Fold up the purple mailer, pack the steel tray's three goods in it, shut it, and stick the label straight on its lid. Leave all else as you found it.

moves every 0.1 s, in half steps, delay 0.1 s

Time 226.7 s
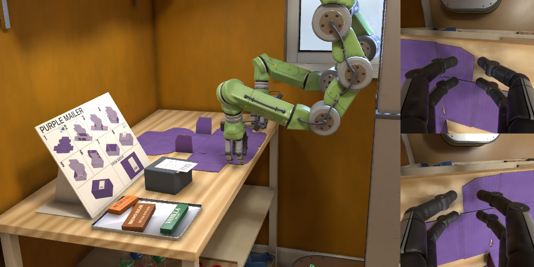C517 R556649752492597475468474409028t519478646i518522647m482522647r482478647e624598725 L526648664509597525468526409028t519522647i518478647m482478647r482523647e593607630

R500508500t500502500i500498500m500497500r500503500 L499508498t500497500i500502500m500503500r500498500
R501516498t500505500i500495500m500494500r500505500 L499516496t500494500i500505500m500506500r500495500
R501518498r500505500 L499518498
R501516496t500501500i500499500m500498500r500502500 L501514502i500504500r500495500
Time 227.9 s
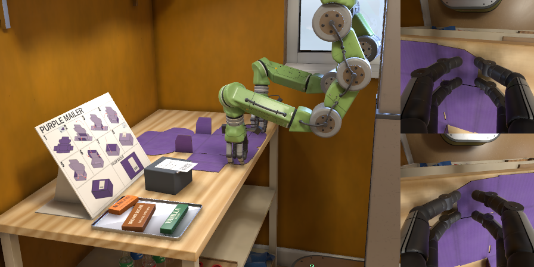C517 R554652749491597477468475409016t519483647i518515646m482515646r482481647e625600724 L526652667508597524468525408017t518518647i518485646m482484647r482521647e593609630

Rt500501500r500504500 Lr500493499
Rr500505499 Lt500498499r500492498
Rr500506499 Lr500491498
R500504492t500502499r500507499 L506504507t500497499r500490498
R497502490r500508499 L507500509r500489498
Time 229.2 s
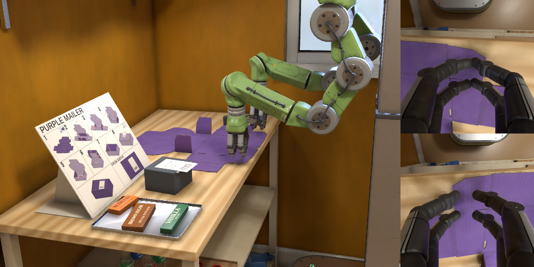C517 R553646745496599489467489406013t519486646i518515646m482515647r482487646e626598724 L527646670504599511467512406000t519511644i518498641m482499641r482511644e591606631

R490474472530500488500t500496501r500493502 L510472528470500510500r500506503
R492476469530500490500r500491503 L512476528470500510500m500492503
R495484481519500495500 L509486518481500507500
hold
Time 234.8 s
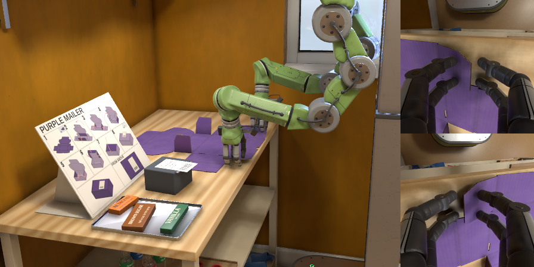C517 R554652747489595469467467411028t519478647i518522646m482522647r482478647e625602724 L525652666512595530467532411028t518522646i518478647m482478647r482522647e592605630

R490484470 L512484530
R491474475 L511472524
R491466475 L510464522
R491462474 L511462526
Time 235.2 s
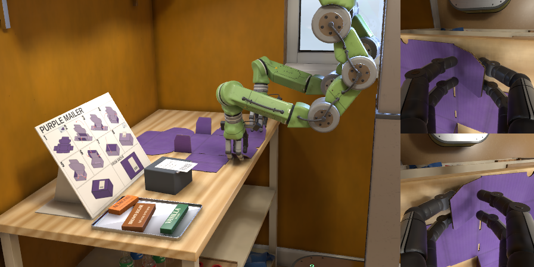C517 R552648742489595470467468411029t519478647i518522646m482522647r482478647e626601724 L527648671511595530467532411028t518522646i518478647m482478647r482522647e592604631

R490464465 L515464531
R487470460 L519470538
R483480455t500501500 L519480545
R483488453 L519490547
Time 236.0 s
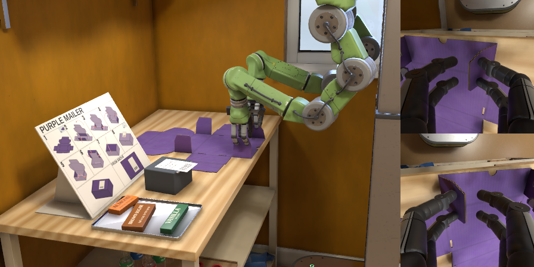C517 R546641724490595470467468411029t519478647i518522646m482522647r482477647e624602724 L533641689511595530467532411029t518523647i518478647m482478647r482523647e590604633

R493534473 L511534526
R495532481r500501500 L509534516
R498512492 L505514505
R503484503r500500501 L503484495r500499499
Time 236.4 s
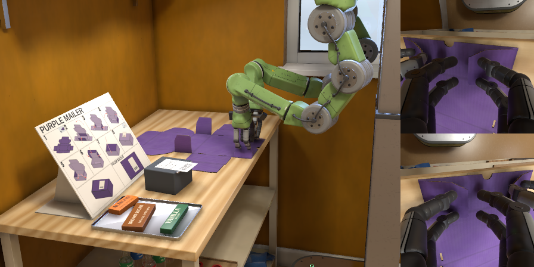C517 R544648718490595470467468411028t519478647i518522646m482522647r482479646e624605724 L535648695511595530467532411028t518522646i518478647m482478647r482522647e590607633

R507456511 L497454488
R508436514r500499500 L495436483
R511430532504500499500 L485430469496500501500r500501500
R513432556507500496500 L472432450492500502500
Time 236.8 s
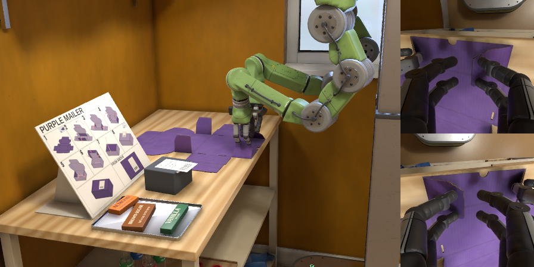C517 R545638721489595470467468411028t519478647i518522646m482522647r482478647e623601724 L534638692511595530467532411028t518522646i518478647m482478647r482521646e588603634

R509446578509500495500 L453446436490500503500
R503466593507500496500e486476508 L442466431490500503500e478448502
R496488599505500496500 L431488430
R491504602 L427506429
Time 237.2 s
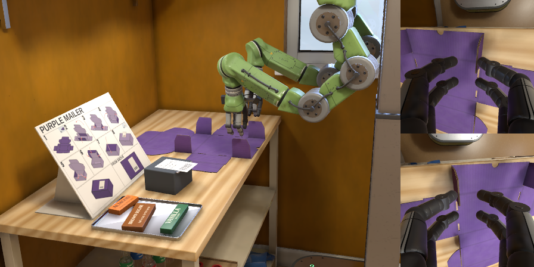C517 R546629736490596474466472410028t519478647i518522646m482522647r482478646e620595726 L526629680509596525466527410028t518522646i518478647m482478647r482521646e585596634

R491514602 L423514430
R491514602 L423514432
R490516600 L425516431
R490520598 L426520433
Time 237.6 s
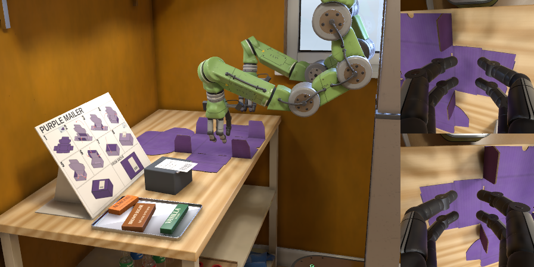C517 R543631758492596475466473410028t519478647i518522646m482522647r482478646e611592733 L509631665510596525466527410028t518522646i518478647m482478647r482521646e576592634

R487538589 L433538444e450494491
R484562569e474498534 L443562460
R484570548 L458568474
R487556528 L472556487
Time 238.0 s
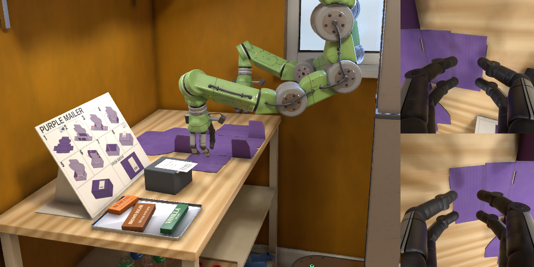C517 R539642777492596474466473410028t519478647i518522646m482522647r482478646e602591744 L494642653511596524466527410028t518522646i518478647m482478647r482521646e563592632

R495536514 L486538494
R501514504
R502502499
L501498498
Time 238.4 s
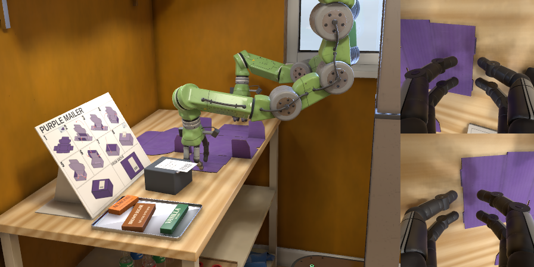C517 R538649780492596475466474410028t519478647i518522646m482522647r482478646e601593745 L491649652510597524466526410028t518522646i518478647m482478647r482521646e562594632

Rt500501500m500499500 Li500501500m500501500
R500504500t500505500i500496500m500495500r500505500 L498506499t500495500i500505500m500505500r500496501
R499512498t500505500 L498516499501500502500
R501518496t500504500i500496500m500495500 L500518500t500495500i500505500m500505500r500496500
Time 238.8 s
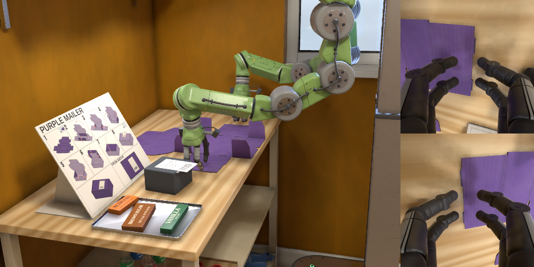C517 R538649780492597475466474410026t519480647i518522646m482521647r482479646e602593745 L490649652509597524466526409026t518521646i518479647m482480647r482521646e561594632

R503518495t500501500i500499500m500499500r500501500 L502518501t500496499i500507498m500508498r500493498
R501510496t500507497i500491497m500490496r500509497 L503512503t500487495i500520492m500520492r500480492
R500506492t500501500i500498500m500499500r500502500 L504506505t500496499i500506498m500507498r500493498
R496502487t500504498i500495498m500494498r500506498 L507502511t500503501i500495502m500494502r500505502
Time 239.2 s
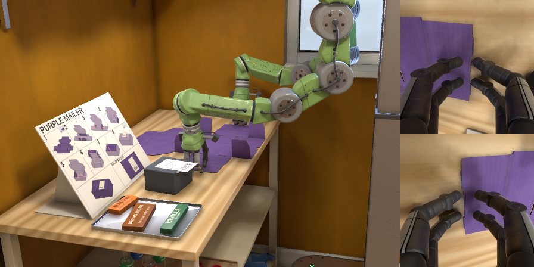C517 R538653779492597475466474410012t519487645i518515645m482513645r482486645e602595744 L490653652509597524466526409000t518510644i518494643m482494643r482507643e562596632

R495502481t500497502i500502502m500504502r500497502 L509500518t500507503
R495500481t500497501m500503501 L509500518
R497502482 L508504514i500497501r500505502
R498502486t500498500 L507502511r500504502
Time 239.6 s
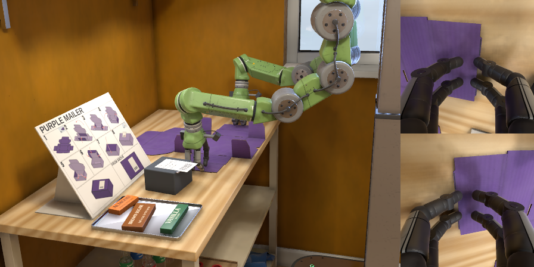C517 R537652777491597477466475409016t518484647i518516647m482515646r482481647e602595743 L491652655508597524466525409016t518518647i518485646m482485646r482515646e563596633

R499496488r500505499 L507496509i500501500m500502500r500500501
R499488488501500498500t500502500r500507499 L507488509496500501500t500492497i500508497m500508497r500492497
R498480486509500495500t500507498i500493497m500494498r500511496 L507480511489500505500t500486495i500514495m500514495r500485494
R498476484519498493500t500508497i500489496m500491497r500516494 L510476514483500507500t500494498i500498501m500497501r500501500
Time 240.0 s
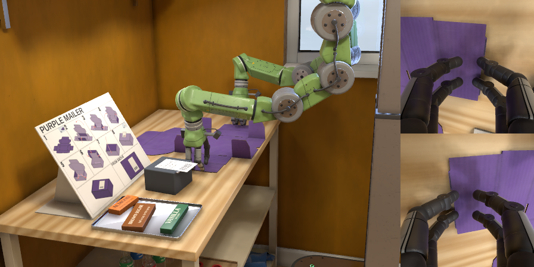C517 R536651775492597479465477409017t518483647i518516647m482515646r482476649e602595741 L491650656507598520466522409015t518520648i518489645m482490645r482512645e564596634

R497478480523498492500t500501500i500501500m500501500r500510497 L511478516477500508500t500494499
R497486482515500494500t500497501m500505502r500513497 L508486512t500493499i500491503
Rr500514496 L504496507496498501500t500490498
Rr500517496 Lt500488496
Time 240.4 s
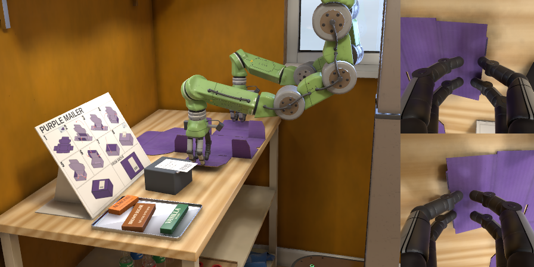C517 R536647773497600492465492407013t518485646i518514646m482514646r482474649e603594738 L492647658502600508465509407021t518523649i518485646m482485646r482515646e566595636

Rr500519495 Lt500486496
R502498499500500500500r500521494 L502498499500500500500t500485495
Rr500523493 Lt500485495
R501500496r500523492 Lt500485495
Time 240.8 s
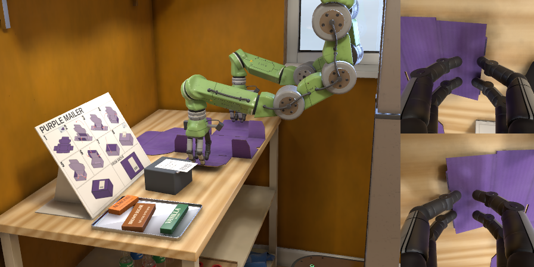C517 R536646774497600493464493407015t518484646i518515646m482516647r482477649e603594738 L492647657502600507465508407019t518520648i518484647m482485647r482515646e566595636

Rr500523492 Lt500486495
Rr500523491 Lt500486494
Rr500524491 Lt500485494
R499502488r500525490 L507500511
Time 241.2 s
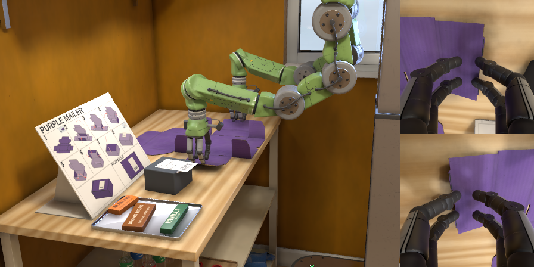C517 R536646774497600494464493407015t518484646i518515646m482516647r482478648e603594738 L492647657502600507465507407018t519518647i518484647m482485647r482515646e565595636

R497500480498496501500r500526490 L511500518499498498500
R494496472507496496500r500527489 L513494523490498503500t500484494
R493490469518498491500r500530488 L514490527481500507500t500482493
R490486465526498489500r500532487 L517486531474498509500t500479492
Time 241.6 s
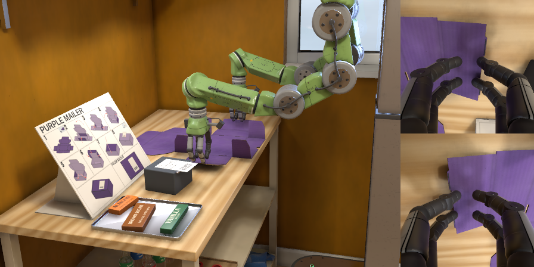C517 R535645773499600500464500407015t518484646i518516646m482516647r482475649e602594736 L493645659500600500465500406021t519522648i518484647m482485647r482515646e567594638

R489486461529498486500r500534486 L517484533468498511500t500478492
R489490460531498485500r500536485 L518488536466498511500t500476491
R489494461531498485500r500537484 L518492536468498511500t500476491
R492500471520498490500r500537483 L514498527479498508500t500475490
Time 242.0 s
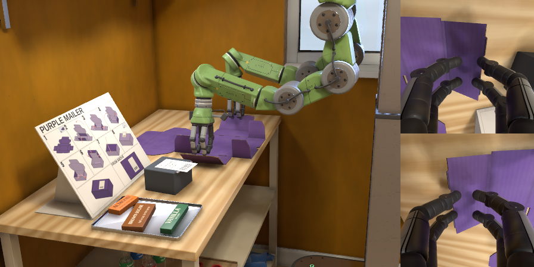C517 R533641768508597523465524409016t518484646i518516646m482516647r482476649e601593731 L494641663491597478466476409021t519521648i518484647m482485647r482515646e568592643

R497508482r500536483
Rr500535483 L507510509t500477490
hold
hold
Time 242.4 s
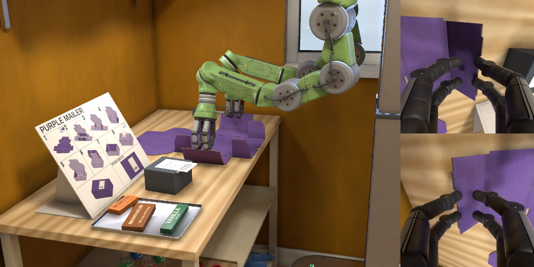C517 R533639766511594534466535413014t518486646i518516646m482516647r482483646e600592729 L495639666487594467467465412015t518516646i518484647m482485647r482515646e568591646

Rt500497502r500533484
Rt500496502 Lt500480492
Rt500495502 Lr500501501
Rt500494502 Lr500502501
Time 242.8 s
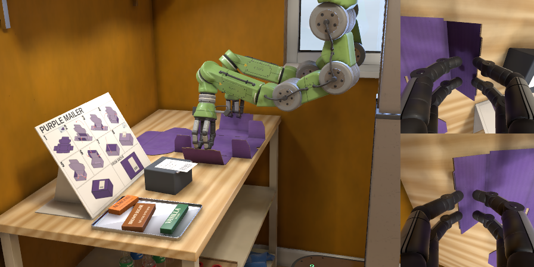C517 R533638766511594533466535413012t518488645i518516646m482516647r482484646e600592729 L495639666487594467467465412014t518515646i518484647m482485647r482515646e568591646

hold
R500514494t500489503i500503500m500503500r500529485 L505512503505500496500t500485493i500497500m500496500r500506501
R503494497485498500500t500482503i500509501m500509500r500523488 L504490499513500494500t500491495i500491500m500491500r500513501
R503472497478492502500t500473502i500514500m500514500r500516490 L509468495521498494500t500500496i500486500m500486500r500522500
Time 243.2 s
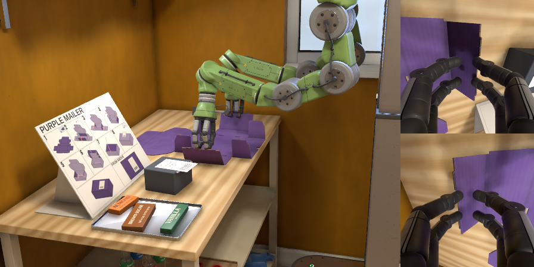C517 R533638765511595530466532411023t518479648i518519647m482519647r482499640e600592729 L496638666489595471466469411009t518507643i518481647m482481647r482518647e568591646

R493446481474472503500t500480499i500517500m500517500r500480504 L534446501529498498500t500518502i500486500m500486500
R486440450472450504500t500487499i500518500m500518500r500459511 L568444512535500505500t500524505i500490500r500508500
R479458423475434501500t500490499i500519500m500518500r500456509 L594462524532502510500t500518504r500501500
R470480407481426497500t500491500i500515500m500515500r500468504 L607484533528502513500t500510502
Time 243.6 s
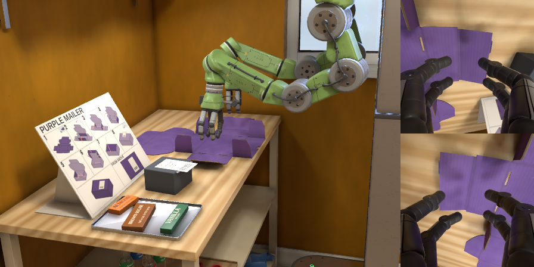C517 R529628755503599514497514401067t518457647i518540647m482539647r482469647e600586729 L507628669485599492466488407045t518529646i518468647m482468647r482534647e580592638

R463492402482422497500r500482500 L608500539527502515500
R461498403483422498500t500497500 L598510539525504516500
R462508407485418498500 L576520533519502517500
R465526412487416497500 L550526524512500515500
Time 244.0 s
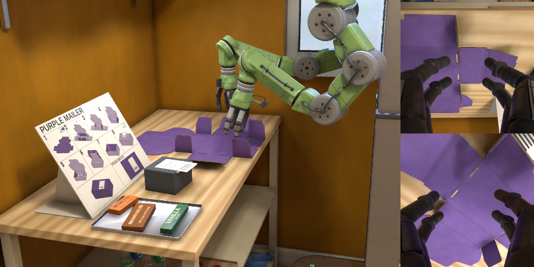C517 R522627737501600504547503412081t518451647i518548647m482548647r482451647e597583727 L526629677474596509465499406050t518533647i518467647m482467647r482533647e595598629

R472556427491418498500e481506484 L526518512507500509500
R481576445496426501500 L509506504
R487570462499442502500
R491552475499458502500
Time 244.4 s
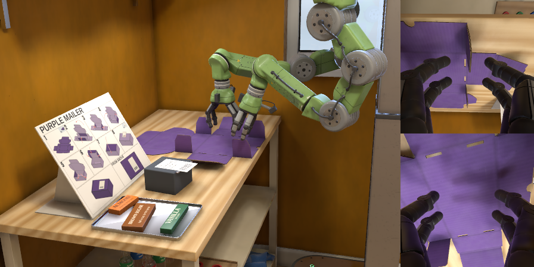C517 R516641721502600500590498457082t518451647i518548647m482549647r482451647e592585722 L530632680468594512465501406050t518533647i518467647m482467647r482533647e602602623

R496528487499478502500
hold
hold
hold
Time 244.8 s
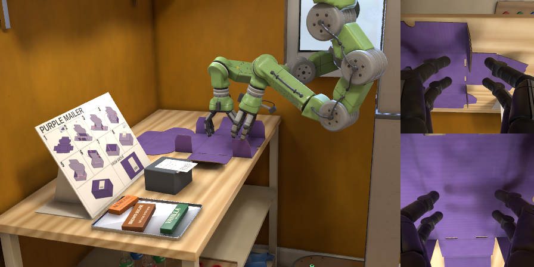C517 R516645719502600499594498466082t518451647i518548647m482549647r482451647e591586722 L530632680469594512465501406050t518533647i518467647m482467647r482533647e602602623

hold
hold
R502500501
R503500503
hold
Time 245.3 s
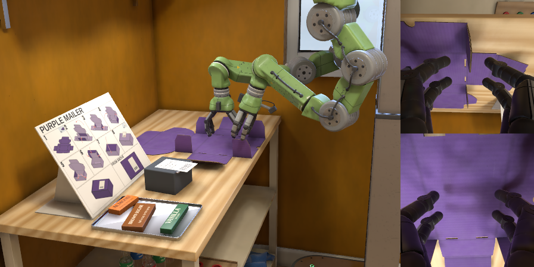C517 R516645720501600499594498465082t518451647i518548647m482549647r482451647e592587722 L530632680469594512465501406050t518533647i518467647m482467647r482533647e602602623

hold
R502502499
R501512502 L502506501
R501522504501500502500 L502516501
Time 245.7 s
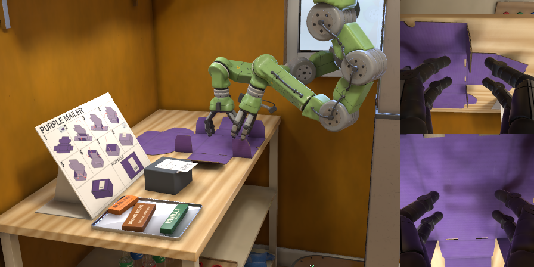C517 R516646720501600499594498465082t518451647i518548647m482549647r482451647e592587722 L530632680469594512465501406050t518533647i518467647m482467647r482533647e602602623

R502526506 L502524501501500502500
R504528505 L503526503
R501528504501498502500 L503528503
R501526504 L502528501
